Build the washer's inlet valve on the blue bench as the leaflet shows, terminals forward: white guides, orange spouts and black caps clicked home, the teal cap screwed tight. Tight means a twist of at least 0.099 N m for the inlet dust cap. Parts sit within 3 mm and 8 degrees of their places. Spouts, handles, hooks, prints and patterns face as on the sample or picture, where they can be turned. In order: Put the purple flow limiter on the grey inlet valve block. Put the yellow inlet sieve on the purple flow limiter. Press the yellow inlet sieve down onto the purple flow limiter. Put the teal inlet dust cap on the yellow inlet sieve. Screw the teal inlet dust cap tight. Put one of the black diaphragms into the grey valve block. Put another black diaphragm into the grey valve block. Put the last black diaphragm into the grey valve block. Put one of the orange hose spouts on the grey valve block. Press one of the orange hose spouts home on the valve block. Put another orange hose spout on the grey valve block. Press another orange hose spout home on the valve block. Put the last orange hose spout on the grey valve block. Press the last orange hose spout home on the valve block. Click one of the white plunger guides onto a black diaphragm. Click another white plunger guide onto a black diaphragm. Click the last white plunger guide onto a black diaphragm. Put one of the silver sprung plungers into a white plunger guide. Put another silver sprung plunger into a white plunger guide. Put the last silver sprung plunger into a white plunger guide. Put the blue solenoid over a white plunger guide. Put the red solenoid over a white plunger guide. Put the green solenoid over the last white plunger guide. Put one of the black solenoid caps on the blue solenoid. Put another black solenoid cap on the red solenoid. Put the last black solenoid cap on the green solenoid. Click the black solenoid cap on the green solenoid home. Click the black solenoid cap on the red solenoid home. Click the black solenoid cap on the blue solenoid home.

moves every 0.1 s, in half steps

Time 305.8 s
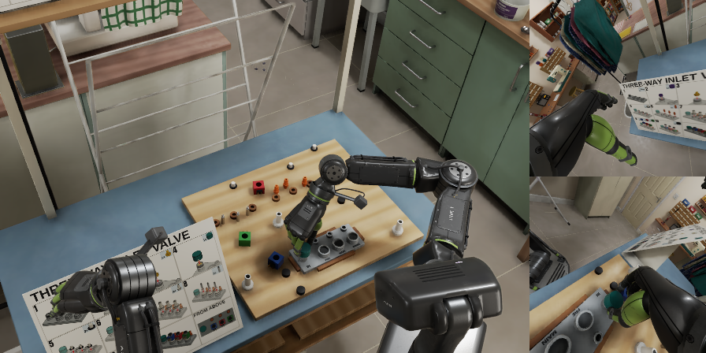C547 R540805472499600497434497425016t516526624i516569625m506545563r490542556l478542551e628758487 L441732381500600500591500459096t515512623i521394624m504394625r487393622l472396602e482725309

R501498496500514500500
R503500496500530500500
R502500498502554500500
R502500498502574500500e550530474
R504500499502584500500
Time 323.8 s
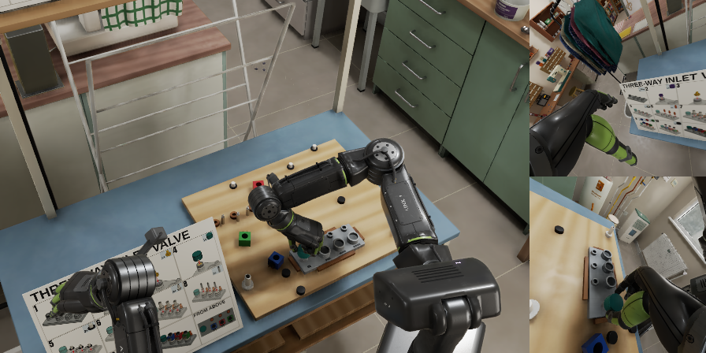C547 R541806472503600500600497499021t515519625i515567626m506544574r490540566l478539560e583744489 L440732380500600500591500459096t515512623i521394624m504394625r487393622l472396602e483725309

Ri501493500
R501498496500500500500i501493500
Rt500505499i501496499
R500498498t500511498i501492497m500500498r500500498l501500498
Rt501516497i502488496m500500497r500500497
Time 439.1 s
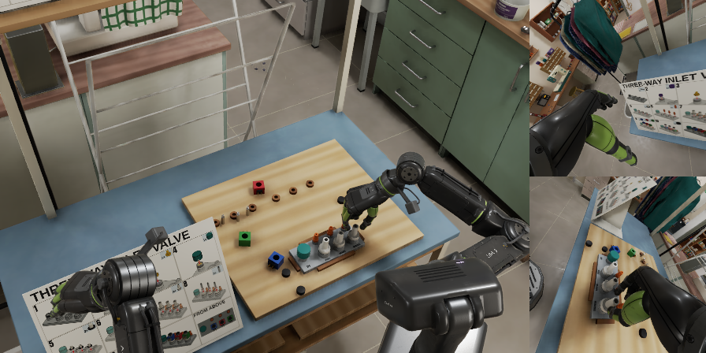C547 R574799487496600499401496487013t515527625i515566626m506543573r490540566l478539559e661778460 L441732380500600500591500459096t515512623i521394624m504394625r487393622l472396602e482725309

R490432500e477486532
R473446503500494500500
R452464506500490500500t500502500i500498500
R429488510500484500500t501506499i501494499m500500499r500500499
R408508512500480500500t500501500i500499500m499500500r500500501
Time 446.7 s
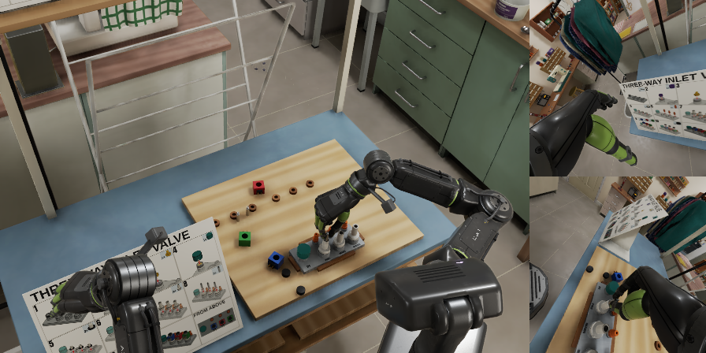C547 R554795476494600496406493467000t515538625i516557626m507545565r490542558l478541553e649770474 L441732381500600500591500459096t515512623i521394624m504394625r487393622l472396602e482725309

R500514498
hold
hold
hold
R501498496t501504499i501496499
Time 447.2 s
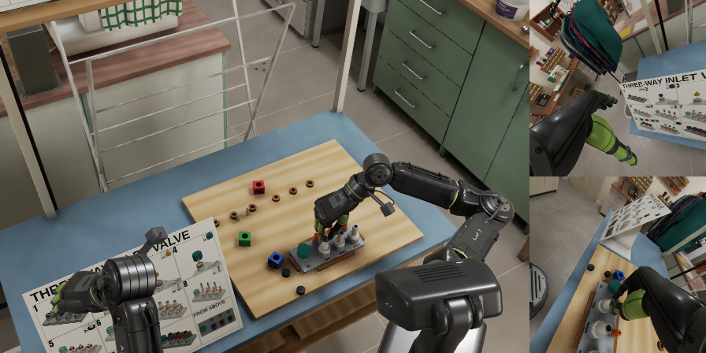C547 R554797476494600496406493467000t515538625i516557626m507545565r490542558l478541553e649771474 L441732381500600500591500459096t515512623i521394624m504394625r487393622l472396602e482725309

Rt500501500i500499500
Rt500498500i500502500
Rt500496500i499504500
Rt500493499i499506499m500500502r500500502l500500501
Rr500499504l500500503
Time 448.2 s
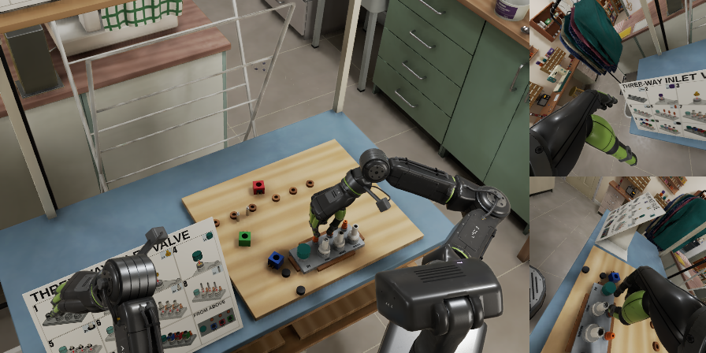C547 R551794477494600496405493469008t515531625i515563626m507543571r490541564l478540558e646768477 L441732381500600500591500459096t515512623i521394624m504394625r487393622l472396602e482725309

R423494535502512500500m499500502
R410504543502514500500m499500502r500499501l501499501
R403510545502516500500m500500502r500499501
R401512545502518500500
R403510545502518502500e415462527
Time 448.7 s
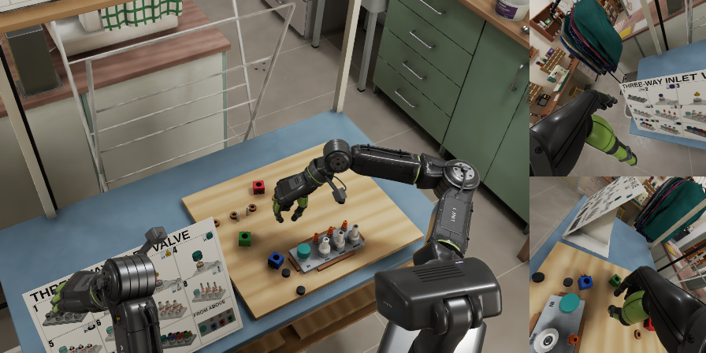C547 R526795489495600498402494482009t515530624i516564626m506543574r490540566l479539560e626757488 L440732381500600500591500459096t515512623i521394624m504394625r487393622l472396602e482725309

R403510545502518502500e410460522
R403510545504518503500
R412516543504516503500
R423520537502514500500
R441522527502512500500
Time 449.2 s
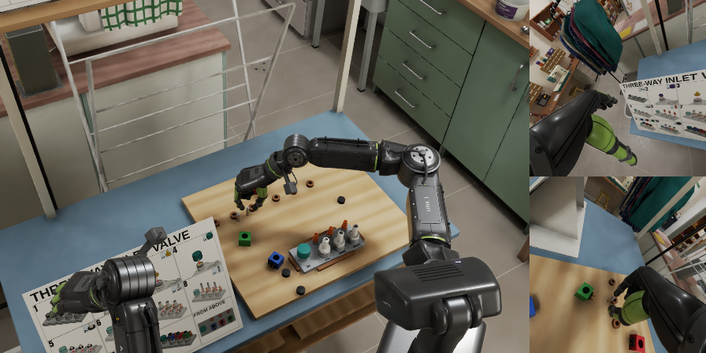C547 R502800501494600499400494497009t515530624i516564626m507543574r490540566l479539560e603750492 L440732381500600500591500459096t515512623i521394624m504394625r487393622l472396602e482725308

R462524517502508502500
R482520509
R496514501
hold
hold
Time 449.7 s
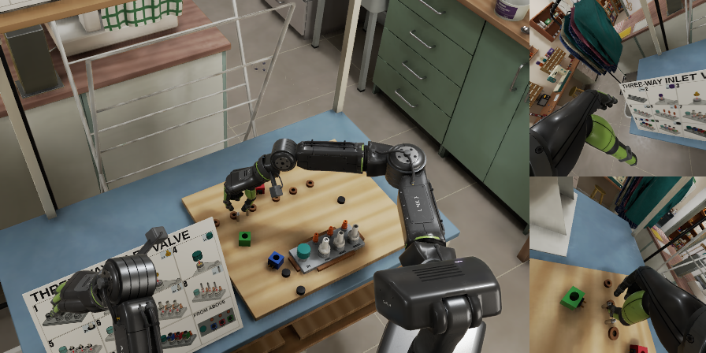C547 R496805504493600500400493500009t515530624i516564626m507543574r490540566l479539560e598751492 L441732381500600500591500459096t515512623i521394624m504394625r487393622l472396602e482725308

hold
R500502498
R500506498
R500514498e494494499
R500518498e494496499
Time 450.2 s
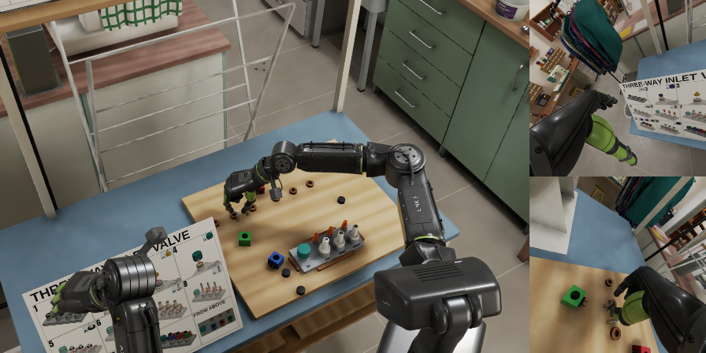C547 R496807504493600500400493500009t515530624i516564626m507543574r490540566l479539560e597750492 L440732381500600500591500459096t515512623i521394624m504394625r487393622l472396602e482725308

R500518498e492504500
R503520496t500505500i500494500
R503514496
R502508498t500505500i500493500
Rt500505500i501493500
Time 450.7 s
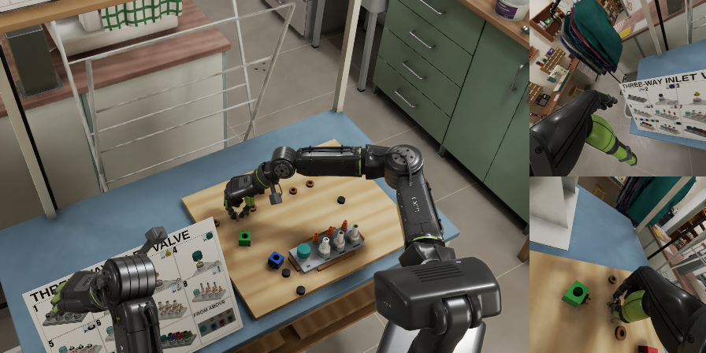C547 R496812504493600500400493500001t515535625i516558626m507543574r490540566l479539560e597751492 L441732381500600500591500459096t515512623i521394624m504394625r487393622l472396602e482725308

Rt500505500i501493500
Rt500501499i501495499
Rt501505498i501493497m500501499r500500499l500500499
Rt501509497i501493497m500500497r500500497l500500497
Ri501496498l501500497
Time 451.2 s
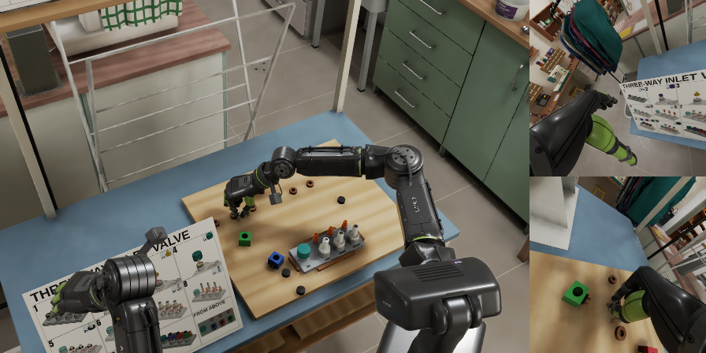C547 R496811504493600500400493500000t515533625i517552626m507543572r490540564l479539558e597752492 L440732381500600500591500459096t515512623i521394624m504394625r487393622l472396602e482725308

Rt501510497m500500497r500500497
Rm500500497r500500497l501501497
hold
Ri500497498m500500497r500500497l500500498
Rt502510497i500497498m500500497r500501497l500501498
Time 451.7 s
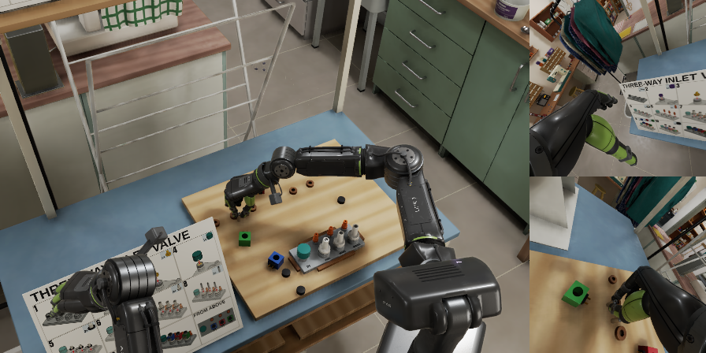C547 R496811504493600500400493500000t515533625i517552626m507543568r490540560l479540554e597752492 L440732381500600500591500459096t515512623i521394624m504394625r487393622l472396602e482725308

R501490496
R503480496i501497498m500501498
R511464494
R522454490500498500500i500497498m500501498r500501499l500501499
R544452483500496500500
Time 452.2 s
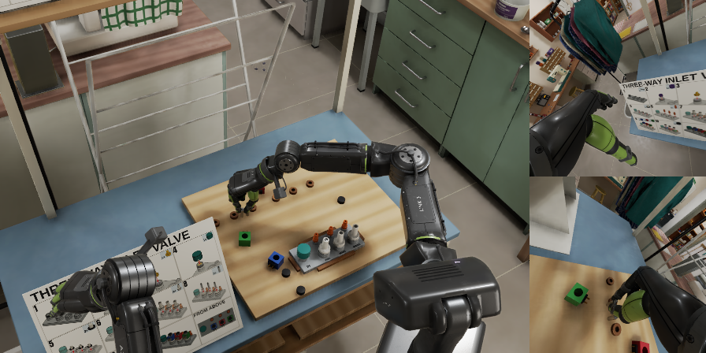C547 R499804503493600500400493499000t515533625i516552626m507545565r490541558l478541552e600750492 L440732381500600500591500459096t515512623i521394624m504394625r487393622l472396602e482725308

R566456475500494500500
R586462469500492498500
R597468465500490498500
R601472464500488498500
R604472462498488500500
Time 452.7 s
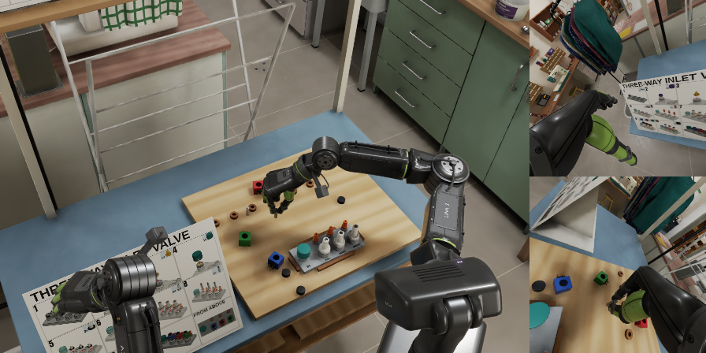C547 R524796495493600500401493491000t515533625i517552626m507545564r490542558l478542552e622755489 L441732381500600500591500459096t515512623i521394624m504394625r487393622l472396602e482725308

R604472462498490500500
R604472462498490498500
R604472462498490498500e570548459
R604472462498488498500e567556454
R595480464498490498500e556552454
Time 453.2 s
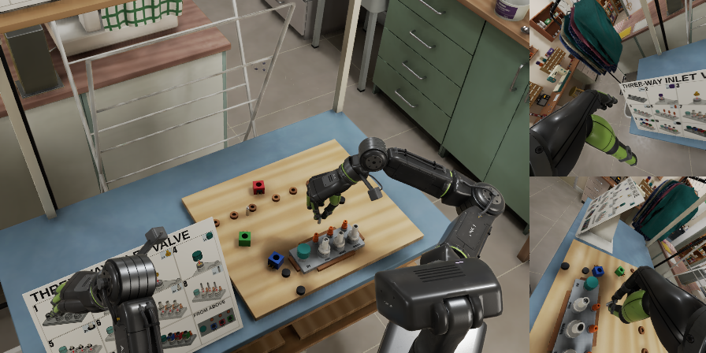C547 R551789486493600499402493482000t515533625i517552626m507545564r490542558l478542552e644768478 L441732381500600500591500459096t515512623i521394624m504394625r487393622l472396602e482725309

R584486470498490498500e545540458
R564498476e538532463
R544508483498494498500e528522471
R522514490e516514483
R507512495
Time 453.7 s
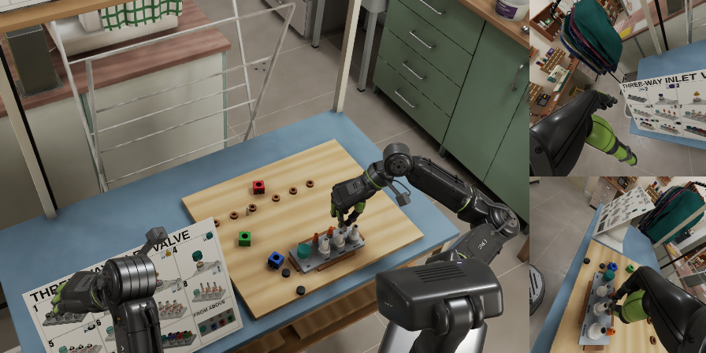C547 R564791481494600498403494478000t515533625i516552626m507545564r490542558l478542552e653776469 L441732380500600500591500459096t515512623i521394624m504394625r487393622l472396602e482725309

R500506498
hold
hold
hold
R500500498
R498502498
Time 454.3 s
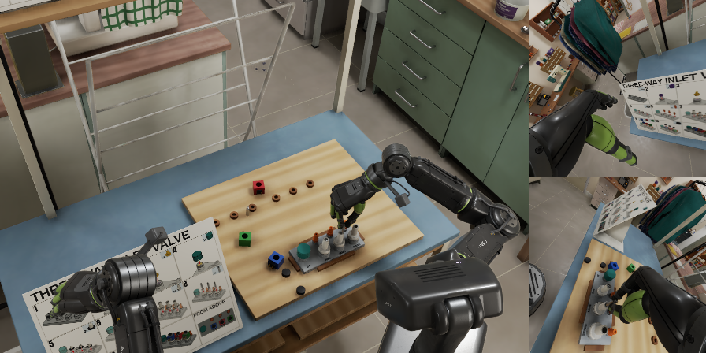C547 R564792481495600498403495478000t515533625i517552626m507545564r490542558l478542552e653776469 L441732381500600500591500459096t515512623i521394624m504394625r487393622l472396602e482725309

R496504499
R496506499
R498514500
R500520498
R501518496
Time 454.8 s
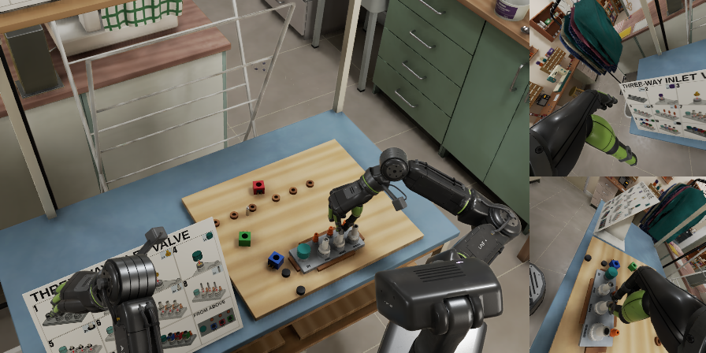C547 R563796482495600498403495478000t515533625i516552626m507545564r490542558l478542552e654776468 L441732381500600500591500459096t515512623i521394624m504394625r487393622l472396602e482725309

R501514496500500500500
R501508496
hold
hold
R500498498t502508498i501498499
Rt501503499i500499500
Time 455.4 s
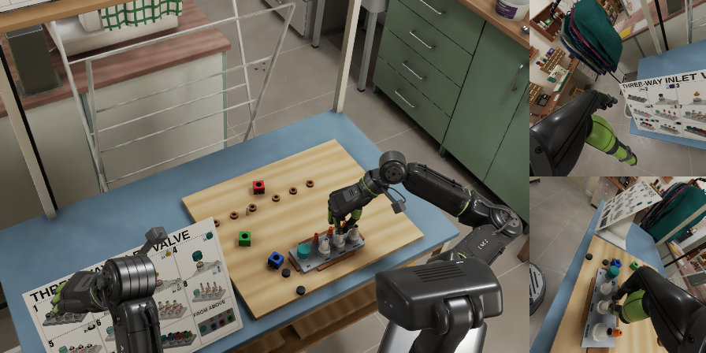C547 R563798482495600498403495478000t515533625i517552626m507545564r490542558l478542552e654776468 L441732381500600500591500459096t515512623i521394624m504394625r487393622l472396602e482725309

Rt500499500i500501500
Rt499497500i499503501
Rt500495500i499505501
Rt500493499i498515500m500499504r500500503l500499502
R500490498t500497500i499512500m500500506r500500504l501497503
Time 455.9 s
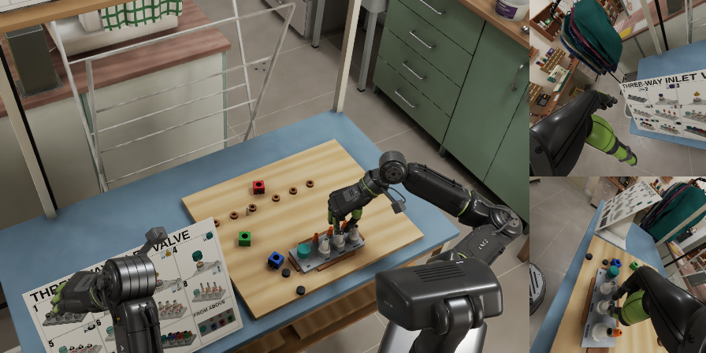C547 R563798482495600498403495478008t515528625i516557627m507544565r490542558l478541552e654776468 L441732381500600500591500459096t515512623i521394624m504394625r487393622l472396602e482725309

R500480498t500502500i500507499m500499504r500499503l500499503
R491470502t500505500i500501499m500500502r500500502
R478468508500502500500t500503500m500500502r500500502l500500502
R458476518r500500502e464478537
R437488528500504500500m499500502r500500502l500500502
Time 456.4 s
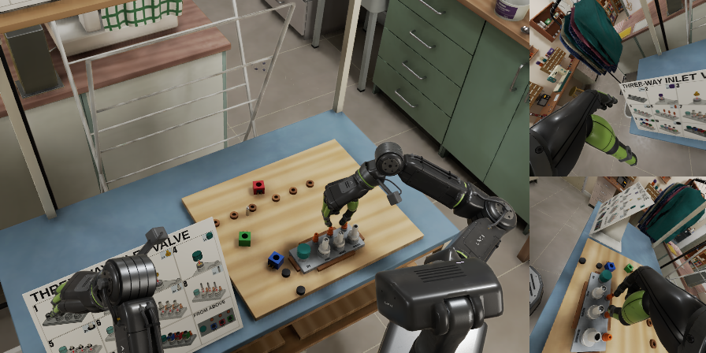C547 R558792484495600498402494479009t515530625i515563625m507544571r490541563l478540556e650773473 L441732380500600500591500459096t515512623i521394624m504394625r487393622l472396602e482725309

R417502536502504500500m499500502r500500502l500500502
R406514540502506500500m500500502
R401520543502506502500m500500502r500500502
R401522543502506502500m500500502r500499501l501500501
R401522543502506502500r500499501
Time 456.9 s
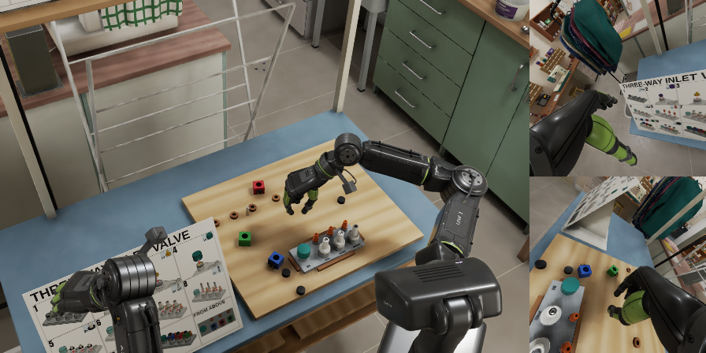C547 R533795495495600498402494483009t515529625i515563625m506544573r490541565l478539559e631760486 L440732381500600500591500459096t515512623i521394624m504394625r487393622l472396602e482725309

R401520543502506502500
R403520543502506502500e403456523
R408522540502506502500
R421520535
R441524527504504503500
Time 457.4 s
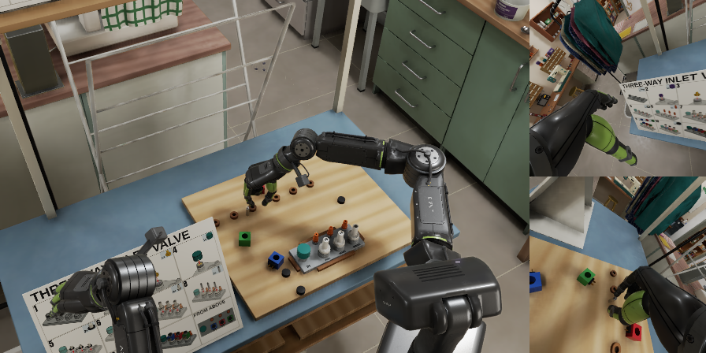C547 R508802507494600498401494488009t515529625i515563625m506544574r490540566l479539559e607750492 L440732381500600500591500459096t515512623i521394624m504394625r487393622l472396602e482725308

R464516517
R484510507
R496504499
hold
R501498496500500500500
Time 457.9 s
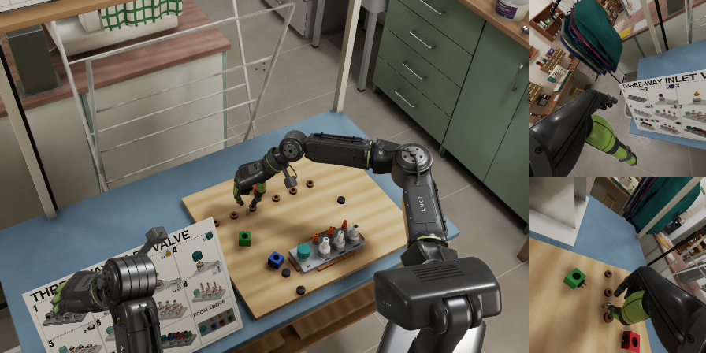C547 R503805509493600500401493489009t515529625i515563625m506544574r490540566l479539559e601750492 L441732381500600500591500459096t515512623i521394624m504394625r487393622l472396602e482725308

hold
R500498498
R502502498
R500510498
R501520496
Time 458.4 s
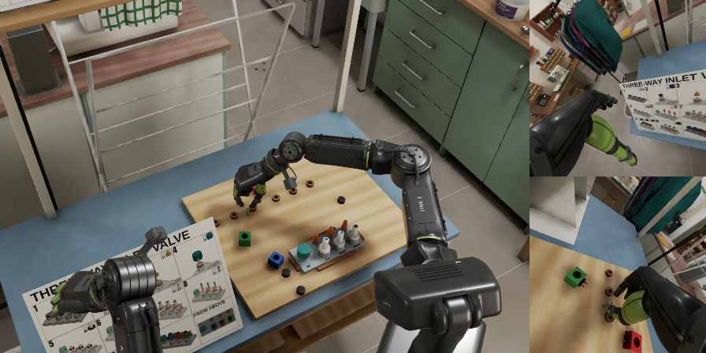C547 R503807509493600499401493489009t515529625i515563625m506544574r490540566l479539559e601751492 L441732381500600500591500459096t515512623i521394624m504394625r487393622l472396602e482725308

R501524496t500506500i501495500
R501522496
R500514498t500506500i500495500
Rt500506500i500495500
Rt500505500i500495500
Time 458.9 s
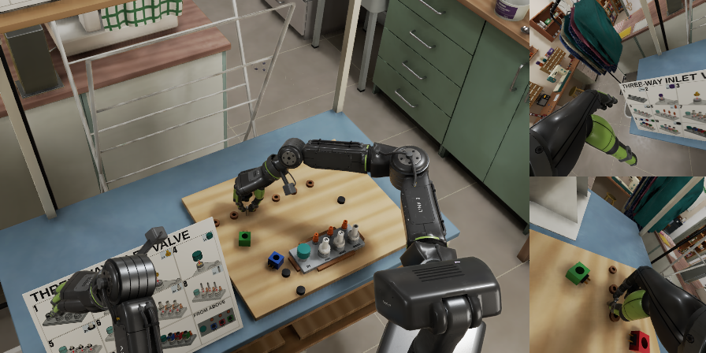C547 R503811510493600499401493489000t515536625i516558626m506544574r490540566l479539559e600752492 L441732381500600500591500459096t515512623i521394624m504394625r487393622l472396602e482725308

Rt499501500i500497500
Rt500505498i501495498m500500499
Rt501508497i502492497m500500497r500500497l500500497
Ri501493497
Rt501510497i501492497m500500497r500500497
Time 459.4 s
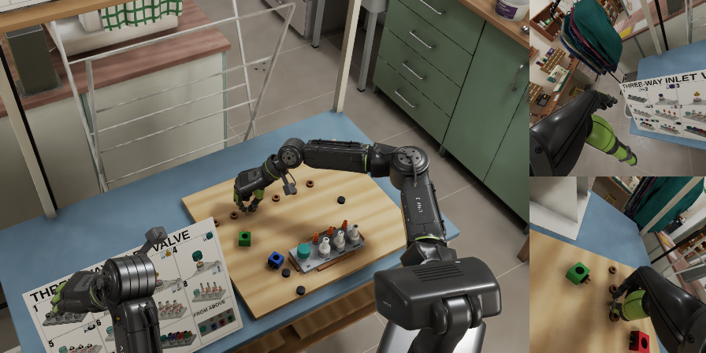C547 R503811510493600499401493489000t515537625i516556625m506544572r490540563l479540557e600752492 L440732381500600500591500459096t515512623i521394624m504394625r487393622l472396602e482725308

Rm500500497r500500497l501501498
Ri501492498m500500497l501501498
Rm500500497r500500497l500501498
hold
R501488496m500500497r500501498l500500498
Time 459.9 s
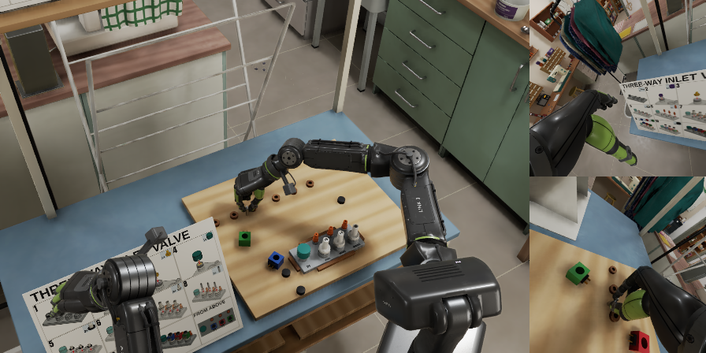C547 R503811509493600499401493489000t515538625i516557626m506544568r490540560l479541554e600752492 L441732381500600500591500459096t515512623i521394624m504394625r487393622l472396602e482725308

R501478496
R502460498
R505446497m500500498r499501499l500501499
R514438493e515478497
R529440490
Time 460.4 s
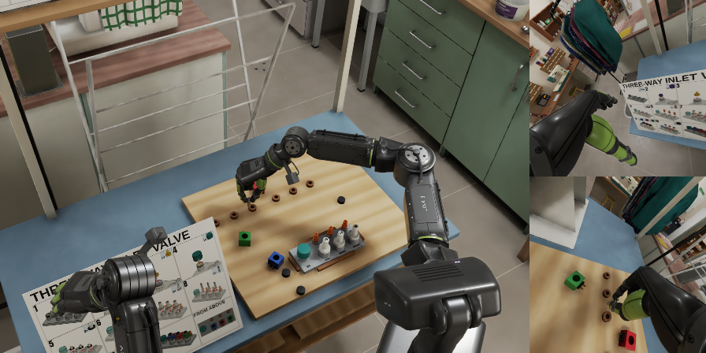C547 R505799509493600499401493489000t515538625i516557626m506544565r490542558l478541552e603749492 L440732381500600500591500459096t515512623i521394624m504394625r487393622l472396602e482725308

R553450482
R575464475
R594474468
R603480466
R605484464
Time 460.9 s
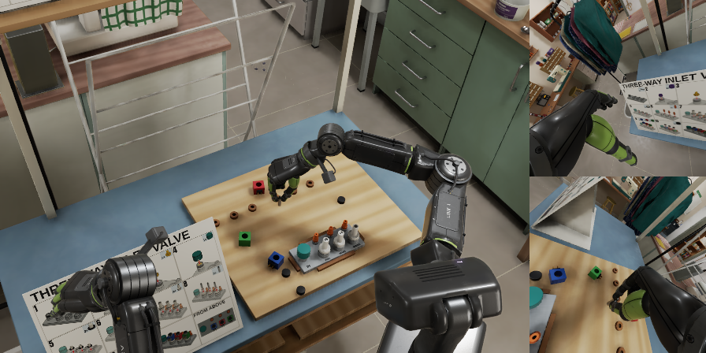C547 R527792502492600500401492489000t515538625i516557626m506544564r490542558l478542552e624755489 L441732381500600500591500459096t515512623i521394624m504394625r487393622l472396602e482725308

R605484464498498498500
R605484464
R605484465e575562454
R608484463e565562450
R605486465e558560447
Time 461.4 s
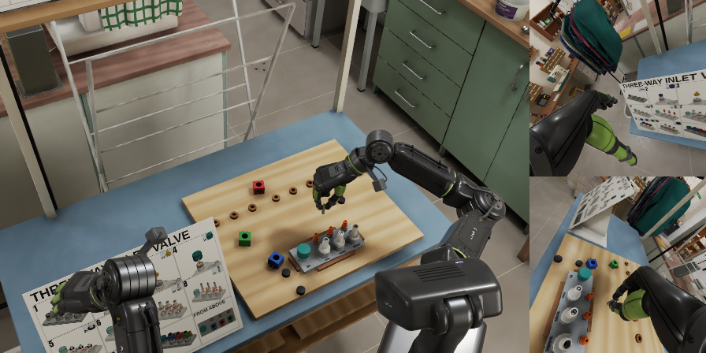C547 R556789493493600500401493489000t515538625i516557626m506544564r490542558l478542552e645771477 L441732381500600500591500459096t515512623i521394624m504394625r487393622l472396602e482725309

R599490467e550552447
R588496471e541544449
R566506477e531534457
R544512485e521522468
R522514490498498498500e514510480
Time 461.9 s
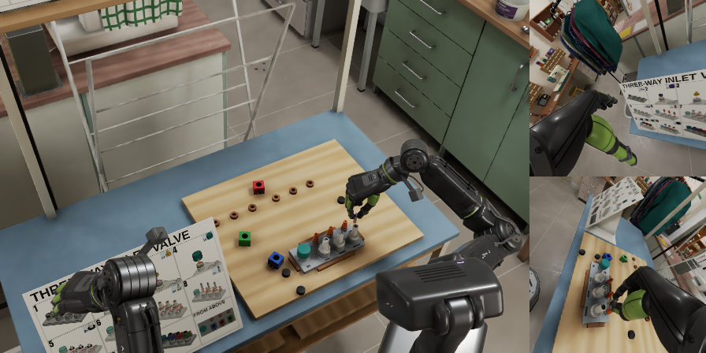C547 R574790487493600499401493488000t515538625i516557626m506544564r490542558l478542552e656782464 L441732380500600500591500459096t515512623i521394624m504394625r487393622l472396602e482725309

R509514496e506506491
hold
R500500498500500498500
hold
Rt502508498r500501499
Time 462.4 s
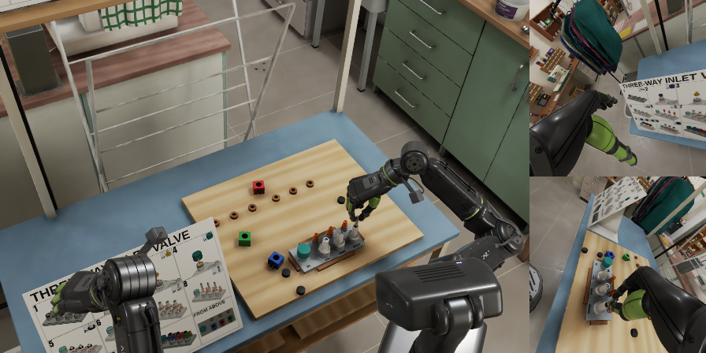C547 R574792487495600499401495488000t515538625i516557626m506544564r490542558l478542552e656783463 L441732381500600500591500459096t515512623i521394624m504394625r487393622l472396602e482725309

hold
R500500498500500502500
R502502498499500504500
R502504498499500506500
R502508498499500506500
